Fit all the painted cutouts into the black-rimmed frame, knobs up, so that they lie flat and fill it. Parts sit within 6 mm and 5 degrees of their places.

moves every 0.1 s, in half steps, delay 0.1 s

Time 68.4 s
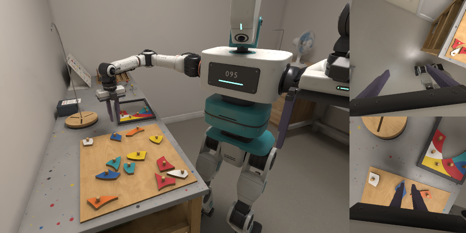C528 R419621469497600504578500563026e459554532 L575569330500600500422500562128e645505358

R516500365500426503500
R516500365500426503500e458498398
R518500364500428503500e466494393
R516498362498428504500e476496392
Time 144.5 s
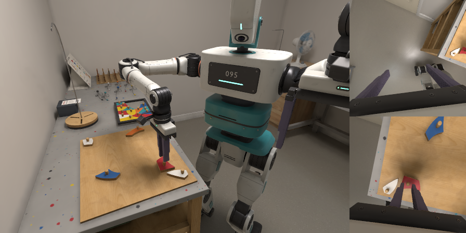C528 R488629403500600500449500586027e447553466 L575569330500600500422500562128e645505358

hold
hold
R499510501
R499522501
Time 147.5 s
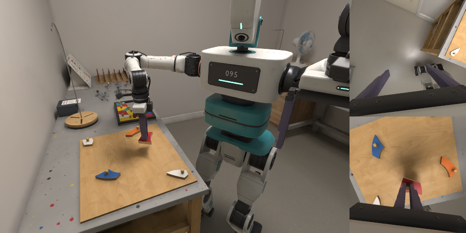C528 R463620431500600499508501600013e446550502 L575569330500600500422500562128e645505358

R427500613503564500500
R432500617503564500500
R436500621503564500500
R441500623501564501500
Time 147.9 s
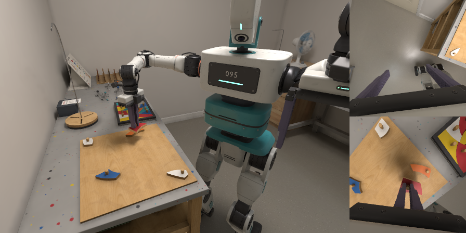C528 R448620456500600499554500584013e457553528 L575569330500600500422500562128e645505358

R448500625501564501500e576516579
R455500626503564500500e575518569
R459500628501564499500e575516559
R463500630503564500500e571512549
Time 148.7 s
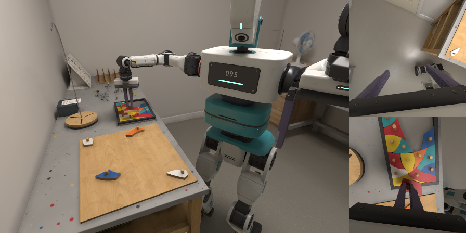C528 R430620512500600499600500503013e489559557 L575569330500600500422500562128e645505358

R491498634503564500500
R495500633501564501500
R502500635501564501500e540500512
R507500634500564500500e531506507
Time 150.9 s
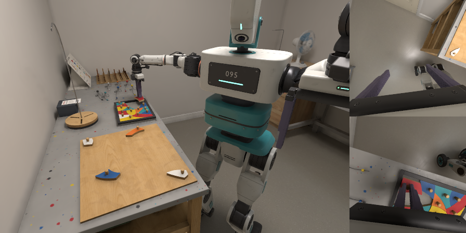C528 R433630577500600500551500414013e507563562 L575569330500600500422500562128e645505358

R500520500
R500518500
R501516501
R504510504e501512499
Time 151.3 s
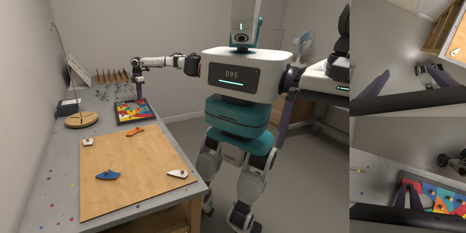C528 R433634577500600500551500414013e507564562 L575569330500600500422500562128e645505358

R505506506
R504502504
R504500502
hold
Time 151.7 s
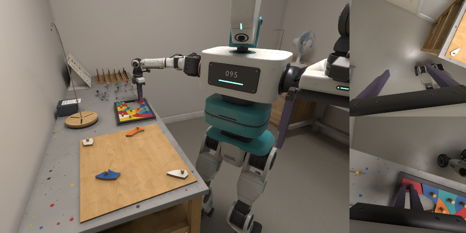C528 R434636578500600500551500414013e507566562 L575569330500600500422500562128e645505358

R500500500
hold
hold
R500500500500500500513
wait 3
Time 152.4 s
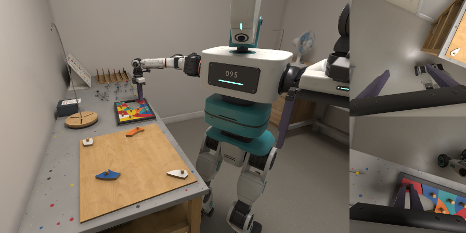C528 R434636578500600500551500414013e507566562 L575569330500600500422500562128e645505358

hold
hold
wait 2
R500486500
R499468499
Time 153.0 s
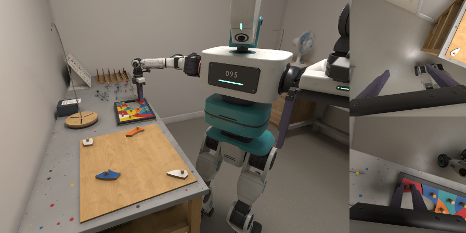C528 R434636578500600500551500414026e507566562 L575569330500600500422500562128e645505358

R495448494500496500500
R490438485500488500500
R476448467500472500500
R461466447500456500500e462488494
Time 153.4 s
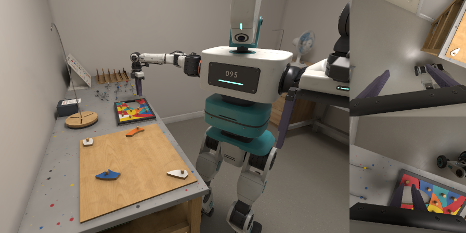C528 R432624576500600500557500418026e507561562 L575569330500600500422500562128e645505358

R446484425500440500500e447496488
R437496409500428500500e439500482
R436500399500422500500e435498478
R436500396500420500500e434492474
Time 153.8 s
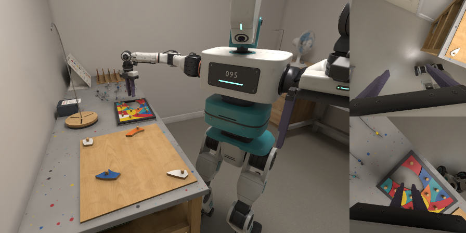C528 R420621558500600500588500453026e497560560 L575569330500600500422500562128e645505358

R441500395500420500500e432494469
R444500392500420500500
R448500391499420501500
R452500390499420501500
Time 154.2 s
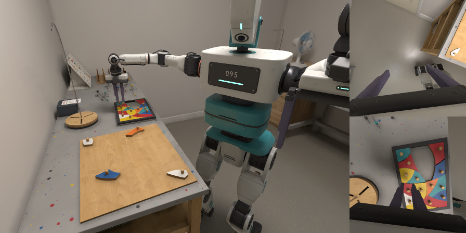C528 R407621535500600500599500512026e482558553 L575569330500600500422500562128e645505358

R455500387499420501500
R457500386500420500500
R461500384500420500500
R466500383499422501500
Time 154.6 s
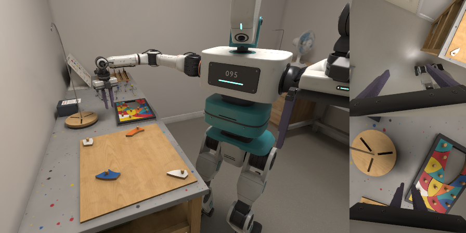C528 R398621510501600500574499567026e468555542 L575569330500600500422500562128e645505358

R470498382499422501500
R473498382499420501500
R477500381499420501500
R480500381500420500500e458490420 Le500502500
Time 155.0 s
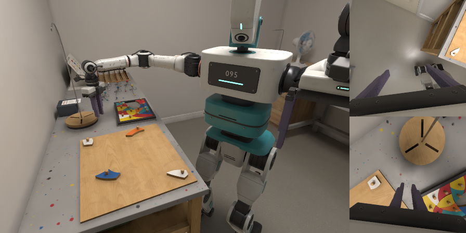C528 R392621484500600500523500597026e456553527 L575569330500600500422500562128e645505358

R484500383500422500500
R487496386499424501500
R493502402499434501500
R495504422499448501500
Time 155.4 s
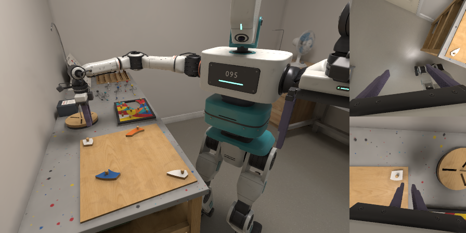C528 R389621459501600500466500594026e448552509 L575569330500600500422500562128e645505358

R497514446499464501500
R499526466499478501500
R499532484500490500500
R499532496
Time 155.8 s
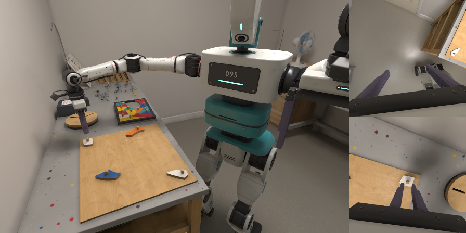C528 R388625449500600500445500583026e445553498 L575569330500600500422500562128e645505358

R500524500
R499514501
hold
hold
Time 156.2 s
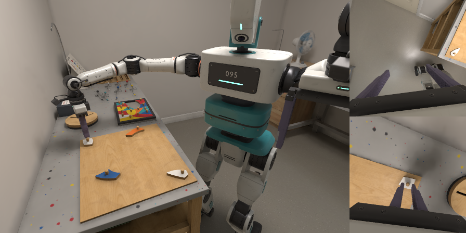C528 R388630449501600500444500583026e445554497 L575569330500600500422500562128e645505358

R500500500
hold
R500502500
R500510500
R500520500
R500528500
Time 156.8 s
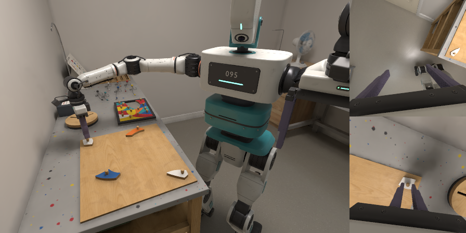C528 R388631449501600500445500583026e445555497 L575569330500600500422500562128e645505358

R499530501
R499522501
R500510500
R501504499
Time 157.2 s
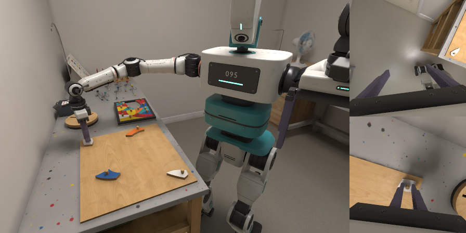C528 R388636449501600500445500583026e445557496 L575569330500600500422500562128e645505358

hold
hold
R500500500499500501474
hold
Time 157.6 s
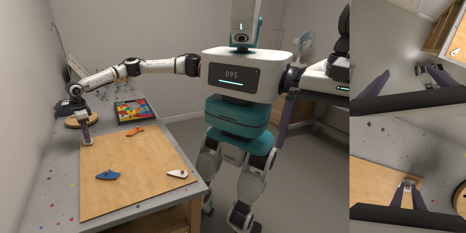C528 R388637449500600500444500583026e445557496 L575569330500600500422500562128e645505358

hold
hold
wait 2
R500486500
R499468501
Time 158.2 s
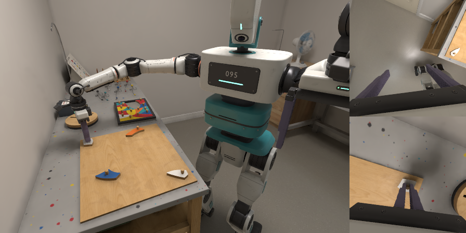C528 R388637449500600499445500583013e445557497 L575569330500600500422500562128e645505358

R500446506
R504434513
R509440535
R513454563501500499500
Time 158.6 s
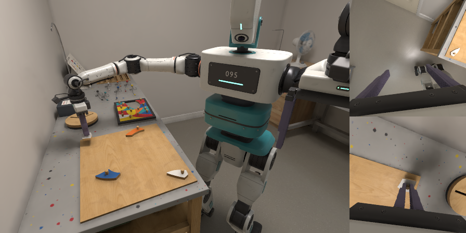C528 R388626450499600499445500583013e445554500 L575569330500600500422500562128e645505358

R520474597
R527490621
R529498635
R529500638
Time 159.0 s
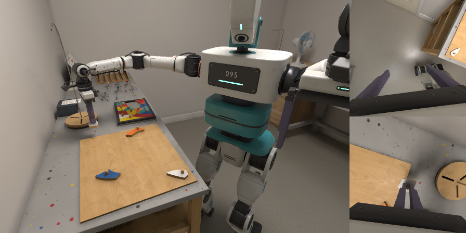C528 R392620469499600500445500583013e451553518 L575569330500600500422500562128e645505358

R529500638
R529500638
R530500639e564516572 Le500500500
R530500639
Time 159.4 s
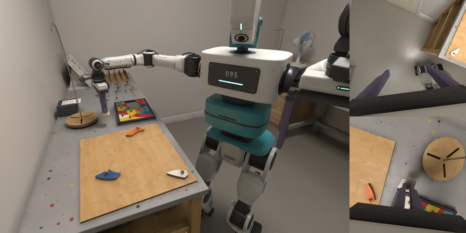C528 R399620499500600499444500583013e464554538 L575569330500600500422500562128e645505358

R531502636
R529502638
R529500638e550510535
R529500638e551512530
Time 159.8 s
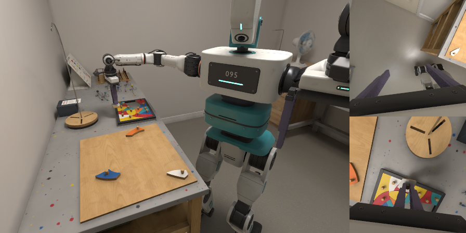C528 R405620530500600499444501583013e478557550 L575569330500600500422500562128e645505358

R528500630e538506522
R526502622e526502514
R520510600
R514520576
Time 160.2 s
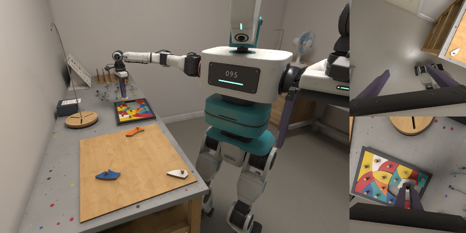C528 R411620558500600499445501583013e486558555 L575569330500600500422500562128e645505358

R509526546
R504526523
R501520510
R500512503
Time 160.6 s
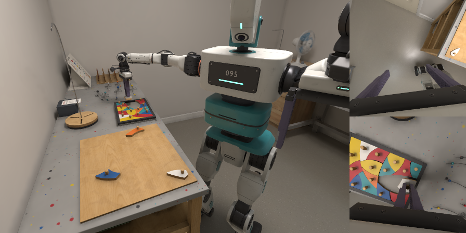C528 R413625570500600500444500583013e487559556 L575569330500600500422500562128e645505358

R499506499
hold
hold
hold
